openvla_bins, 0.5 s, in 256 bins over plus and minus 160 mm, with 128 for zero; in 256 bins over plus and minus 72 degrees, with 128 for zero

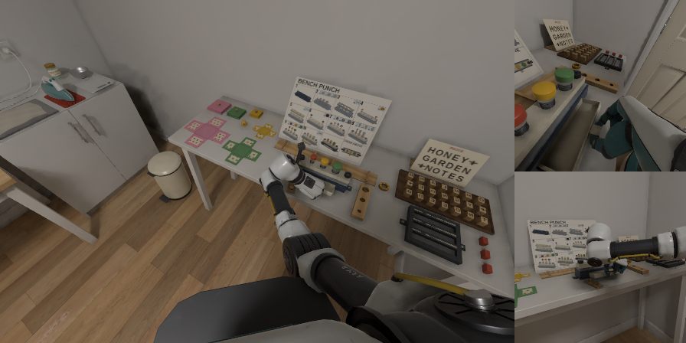R 232 72 827, 24 33 91, 85 38 -36, 8, tips 16 30 124, 16 60 126, 6 45 62, -10 43 56, -22 42 51. Base. Camera 1517, 0 -64 -77

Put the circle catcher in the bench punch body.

130 130 134 135 131 125 0 128 129 128 128 129 127 128 128 128 128 128 128 128 128 128 128 128 128
